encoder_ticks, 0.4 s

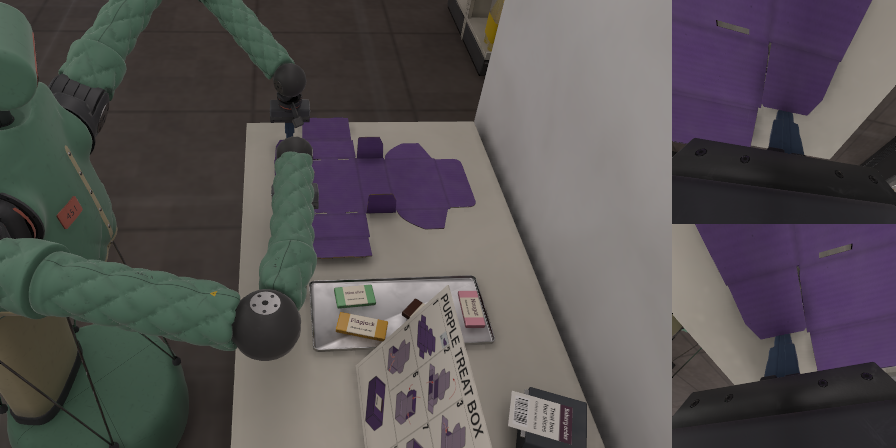R joints 91 14 -94 109 89 -95 -3, 611 135 31, 2 -16 -99, 99 15 0, 0. L joints -20 112 6 127 91 -72 -39, 553 516 32, -3 16 -99, -99 -15 0, 0. Torso joints 519. Base. Camera 727 -914 1103, -1 71 -71, 100 6 5
3086,2205,976,3286,3061,967,2008,0,1815,3325,2112,3488,3087,1228,1607,0,519,0,0,2048

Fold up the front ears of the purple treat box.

3093,2191,1018,3277,3087,993,2014,0,1840,3317,2149,3494,3160,1225,1588,0,517,0,0,2048
